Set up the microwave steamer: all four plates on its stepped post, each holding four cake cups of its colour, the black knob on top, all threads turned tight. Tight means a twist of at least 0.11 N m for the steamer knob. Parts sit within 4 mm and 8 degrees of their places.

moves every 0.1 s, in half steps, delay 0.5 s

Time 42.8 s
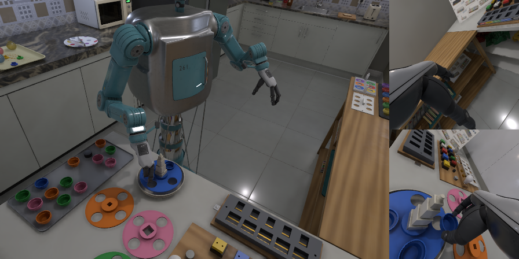C537 R472672401500600500540500408025t515519624i515573625m506545563e417642477 L596640507500600500430500572096t515512623i521394624m504394625e575627588

R499512502t500506499i500494499
R499524502t500501500i500499500
R499530502t500499500i500501500
R500526500t500498500i500502500
R500516500t500498500i500502500
Rt500497500i500503500
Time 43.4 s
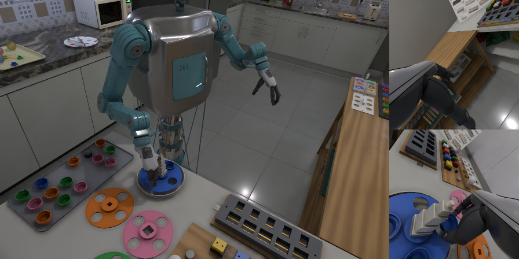C537 R474674400500600500540500409025t515519624i515573625m506545563e418643475 L596640507500600500430500572096t515512623i521394624m504394625e575627588

Rt500495500i500505500m500499504
Rt500496500m500498507
Rm500499509
hold
R500488500m500501505
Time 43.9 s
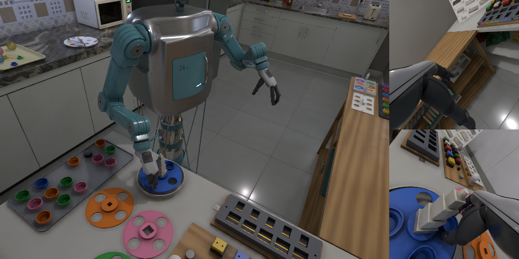C537 R474680400500600500540500409028t515517624i515576625m506545563e418643477 L596640507500600500430500572096t515512623i521394624m504394625e575627588

R500466500500502500500
R480458499500506500500
R446470497500510500500
R416488496502514501500
R399500495500516500500
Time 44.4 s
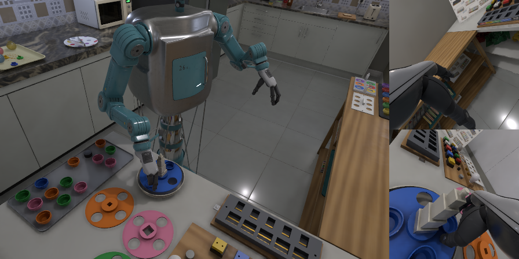C537 R474680400500600500540500409034t515513624i515580625m506543571e418643477 L596640507500600500430500572096t515512623i521394624m504394625e575627588

R391504494500516500500
R390506495500514500500
R390506495500514500500
R389506494500516500500
R389506494500516500500
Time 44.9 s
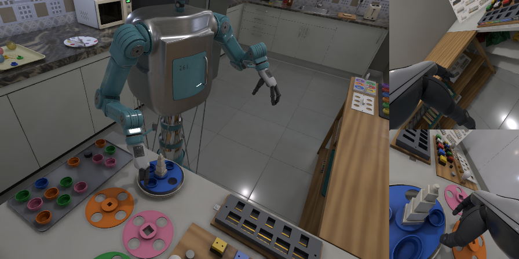C537 R464673400500600500534500406035t515512624i515580625m506544574e413640479 L596640507500600500430500572096t515512623i521394624m504394625e575627588

R391506494499516502500
R391506494499516502500
R390506495502516501500
R390506495502516501500
R391504494500516500500
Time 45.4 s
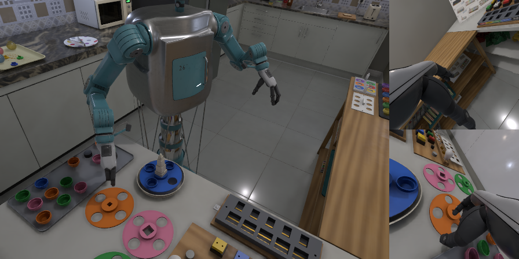C537 R436675398500600500521500402035t515512624i515580625m506544574e400631488 L596640507500600500430500572096t515512623i521394624m504394625e575627588

R391504494499516502500
R390506495499516502500
R393506495499516502500
R399504495500514500500
R413504496500512500500
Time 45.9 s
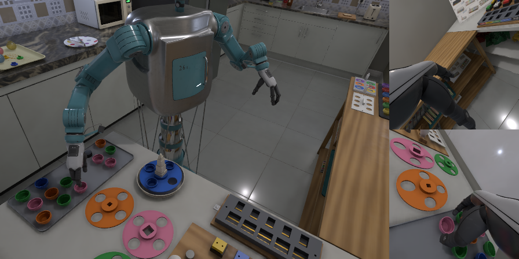C537 R407676397500600501507501400035t515512624i515580625m506544574e392622492 L596640507500600500430500572096t515512623i521394624m504394625e575627588

R436502496499510502500
R463502498
R484500500
R496500499
hold
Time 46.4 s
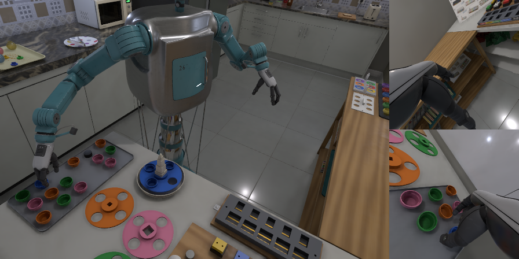C537 R380677396500600500494500400035t515512624i515580625m506544574e387616490 L596640507500600500430500572096t515512623i521394624m504394625e575627588

hold
R502516501
R502532501t500503500i500497500
R502538501t500505500i500495500
R502532501i500495500
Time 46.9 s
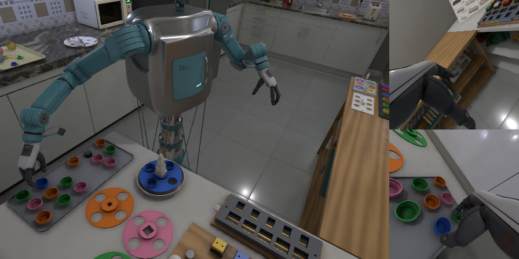C537 R370678395500600500489500401035t515512624i515580625m506544574e385614488 L596640507500600500430500572096t515512623i521394624m504394625e575627588

R500518500t500505500i500495500
R500508500t500504500i500496500
Rt500504500
Rt501502500i501497500
Rt501506499i501492499m500500498
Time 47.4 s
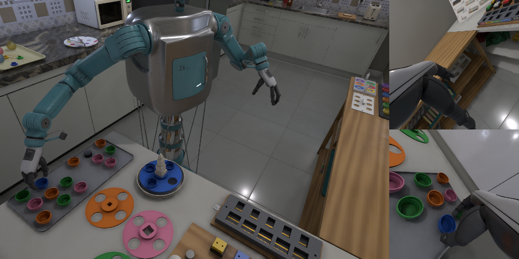C537 R370684395500600500489500401030t515515624i515577626m506544574e386616487 L596640507500600500430500572096t515512623i521394624m504394625e575627588

R500488500t501510498i501488498m500500497
R500466500m500500497
R513448500t501512498i501488497m500500497
R535438498501500498500m500500497e506504515
R561450495t501512498m500500497e523526513
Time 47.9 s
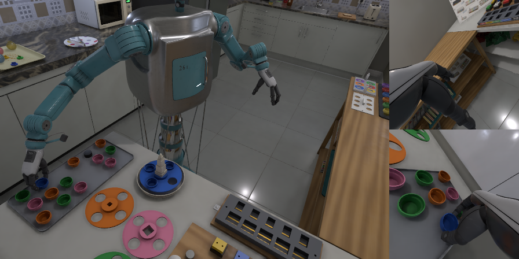C537 R370685395500600500489500401026t515518625i515574626m506544574e387617487 L596640507500600500430500572096t515512623i521394624m504394625e575627588

R586472493m500500497e531536507
R602492493
R609498493i501489498m500500497
R610498492500500500500
R610498492
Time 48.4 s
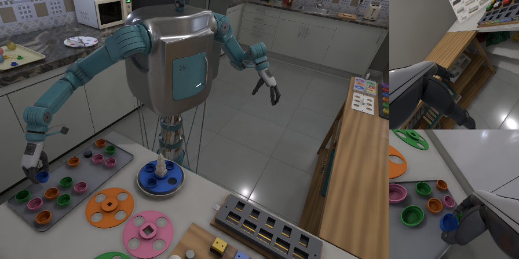C537 R375674395500600500489500401025t515518624i515572625m506544569e386616489 L596640507500600500430500572096t515512623i521394624m504394625e575627588

R610498492m500501497e528532479
R609498493e529530474
R609498493
R609498493
R610498492
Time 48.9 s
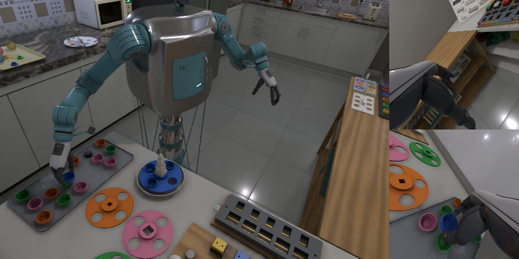C537 R402672393500600500489500401025t515519624i515572625m506544565e395625490 L596640507500600500430500572096t515512623i521394624m504394625e575627588

R610498492
R610498492
R609498493
R609498493e561526457
R609498493e558520452
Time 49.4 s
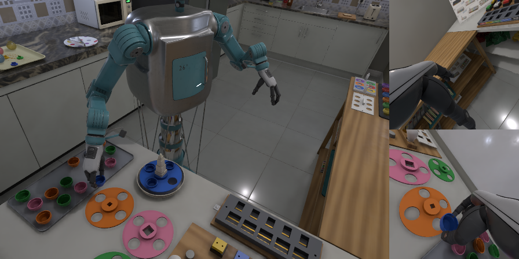C537 R430672391500600500489500401025t515519624i515572625m507545563e405635483 L596640507500600500430500572096t515512623i521394624m504394625e575627588

R609498493e558516452
R609498496e552508447
R605498511e547506456
R596498534e535504469
R581498559e526504493
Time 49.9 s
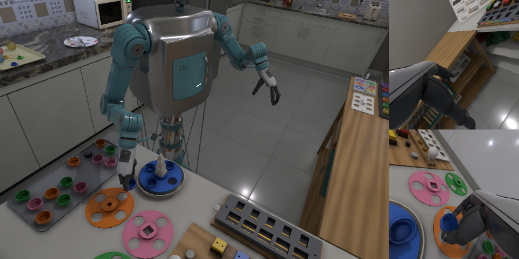C537 R459671389500600500489500401025t515519624i515572625m507545563e421644473 L596640507500600500430500572096t515512623i521394624m504394625e575627588

R563498575e512500502
R544508570e504502511
R524522546
R512524520t500512498i502488498
hold
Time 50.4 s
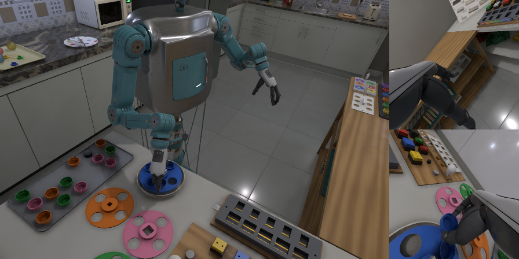C537 R486671393500600500489500401025t515519624i515572625m507545563e434646461 L596640507500600500430500572096t515512623i521394624m504394625e575627588

hold
hold
R497514500t501509499i501491499
R497528500t500503500i500497500
R497532500t500499500i500501500
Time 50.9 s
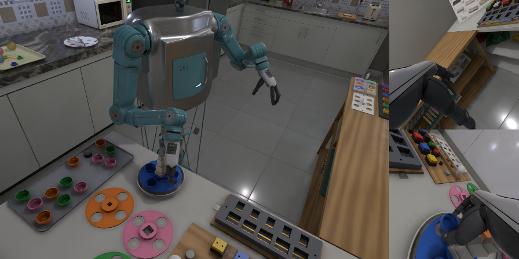C537 R494674405500600500489500401025t515519624i515572625m507545563e435647464 L596640507500600500430500572096t515512623i521394624m504394625e575627588

R499526502t500499500
R499516502t500498500i500502500
Rt500498500i500502500
Rt500495500i500506500m500499502
Rt501496500i500507500m500499506
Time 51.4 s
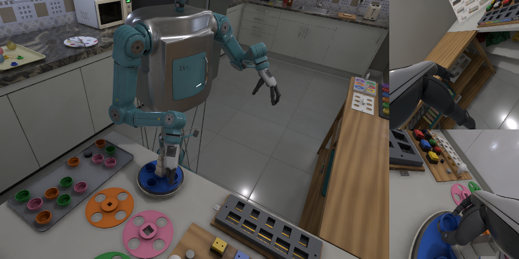C537 R494678405500600500489500401026t514518624i516573626m507545563e434647465 L596640507500600500430500572096t515512623i521394624m504394625e575627588

Ri500505500m500498507
Rt501499500i500502500m500499507
R500488500t501496500i500504500m500500506
R500468500500496497500t500495500i499505500
R496462486501490493500
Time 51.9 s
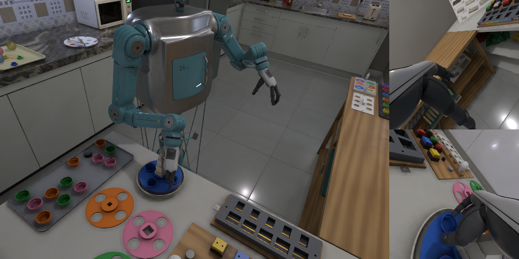C537 R493680405500600500489500401032t514514624i516578626m507544564e434647466 L596640507500600500430500572096t515512623i521394624m504394625e575627588

R485476465503482487500i500502500m500500501
R478492441504474480500
R473504426506472477500m500500501e433472456
R471510419507470475500
R470514416506470474500
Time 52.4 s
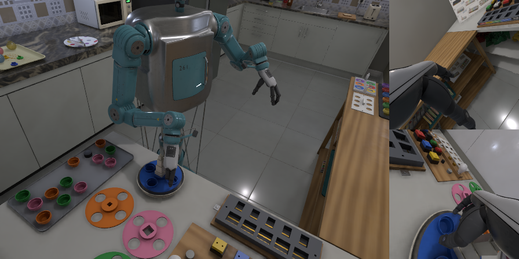C537 R494676405502600500491500400040t515509624i515585626m507543573e433647466 L596640507500600500430500572096t515512623i521394624m504394625e575627588

R472514418506472474500
R472514418506472474500
R472514415506470474500
R470514413505470475500
R469514415506474477500
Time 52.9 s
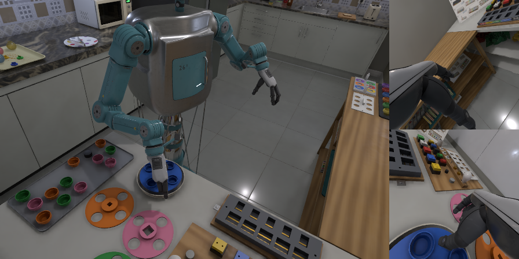C537 R488676389519598508515505401042t515507624i515586626m507543574e420642456 L596640507500600500430500572096t515512623i521394624m504394625e575627588

R471512419505476478500
R476510431504478480500
R485508449503482484500
R491504470502490491500
R496502489500496497500
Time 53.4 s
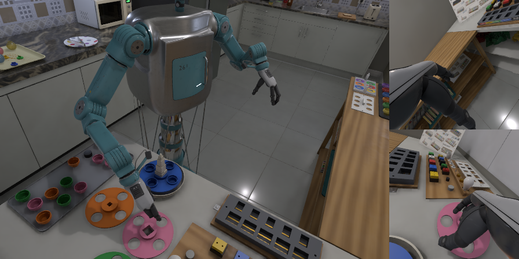C537 R482679368536591521542504409042t515507624i515586626m507543574e411631440 L596640507500600500430500572096t515512623i521394624m504394625e575627588

hold
R500500500
hold
R500502500
R500510500
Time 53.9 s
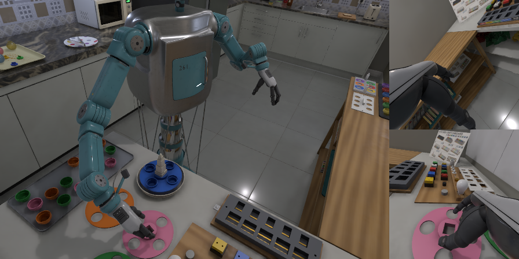C537 R477681355544585530555501417042t515507624i515586626m507543574e420626426 L596640507500600500430500572096t515512623i521394624m504394625e575627588

R502520501
R503524500
R503526500t500503500i500499500
R500526500t500508500i500493500
R500522500t500501500i500498500
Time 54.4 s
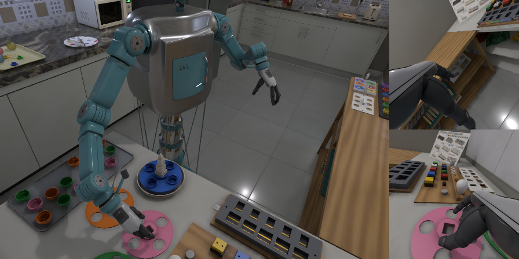C537 R477681355544585529555500417042t515507624i515586626m507543574e420626426 L596640507500600500430500572096t515512623i521394624m504394625e575627588

Rt501508500i501492500m500500499
Rt501521497i501481497m500500497
R502504501t502533493i503469493
Rt502534492i503469492m500500497
Rt502535490i503466490m500500497
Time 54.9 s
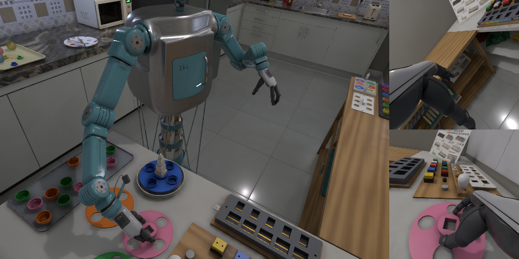C537 R477688355544585529555500417036t515511624i515582626m507543574e424627425 L596640507500600500430500572096t515512623i521394624m504394625e575627588

Ri503466490m500500497
Rt502534491i503467491m500500497
R500492500t502531493i504470493m500500497
R500468500t502527494i503473494m500500497
R498436499500496500500t502523495i503477495m500500497
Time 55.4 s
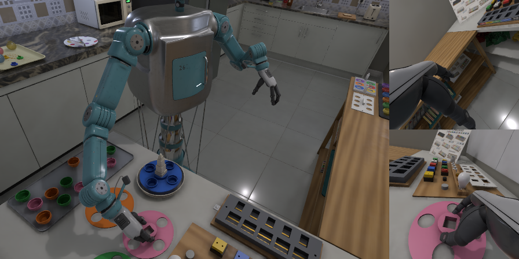C537 R477688354544585529555500417031t516515624i516579626m507544571e425627425 L596640507500600500430500572096t515512623i521394624m504394625e575627588

R498410499500494500500t501520496i502481496m500500497
R500396503501492498500t501518497i502483497
R502390510501492498500m500501498
R503398531501492498500t501521496i502478496
R504412555500490500500t501525495i502475495
